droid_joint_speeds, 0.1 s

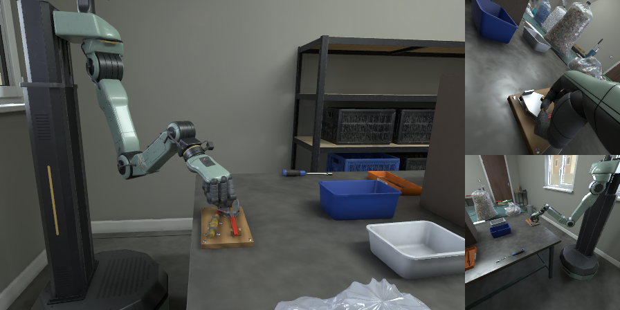R joints 54 19 105 -2 -79 5, 459 -505 29, 11 -10 -99, 50 -85 14, 0, tips 22 44 128, 25 68 130, 8 54 75, -13 52 68. Torso joints 484. Base. Camera 316 -1266 361, 22 95 -22, 97 -22 1

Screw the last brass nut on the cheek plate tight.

[-0.32, 0.07, -0.08, -0.94, -0.31, 1.40, 1.00, 0.000, -0.015, 0.002, 0.000, 0.000, 0.000, 0.000, 0.000, 0.000, 0.000, 0.000, 0.000, 0.000, 0.000, 0.000, 0.00]
